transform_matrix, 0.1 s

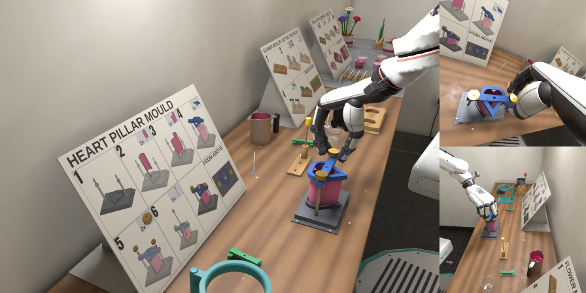R 325 349 136, 1 -1 -100, 97 -24 1, 29, tips 23 44 177, 33 92 178, 9 96 179, -14 57 94, -31 56 85. Base. Camera 25 1139 560, 56 -69 -46, -77 -63 0
matrix: 0.238 0.971 0.008 0.325 0.971 -0.238 -0.006 0.349 -0.004 0.009 -1.000 0.136; gripper: 0.029; thumb: 0.023 0.044 0.177; index: 0.033 0.092 0.178; middle: 0.009 0.096 0.179; ring: -0.014 0.057 0.094; little: -0.031 0.056 0.085
base: 0.000 0.000 0.000

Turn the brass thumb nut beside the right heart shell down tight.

matrix: 0.240 0.971 0.003 0.321 0.971 -0.240 -0.006 0.341 -0.005 0.004 -1.000 0.135; thumb: 0.022 0.041 0.177; middle: 0.009 0.090 0.178; ring: -0.014 0.057 0.093; little: -0.030 0.056 0.084
base: 0.000 0.000 0.001
